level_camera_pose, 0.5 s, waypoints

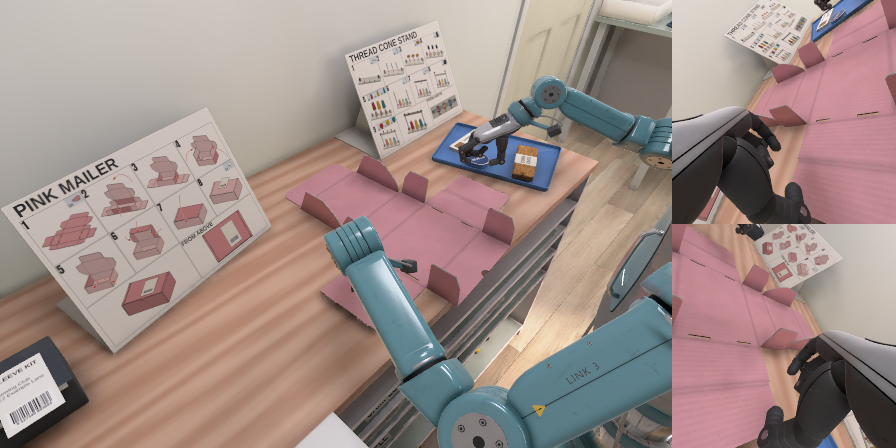R 351 616 931, -11 99 -1, -99 -11 -5, 29, tips 16 17 107, 16 77 107, 6 44 74. L 33 616 579, 0 99 11, 5 11 -99, 29, tips 16 -17 107, 16 -77 107, 6 -44 74. Base. Camera 698, 0 65 76, 100 0 0
R588654483489599499401489495029t500500500i500500500m500500500 L508654395500599511505511401029t500500500i500500500m500500500 B500500500

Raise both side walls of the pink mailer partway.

R593671489489599499401489495029t501499500m499500500 L503671389499599510505510401029i500500501m500500501
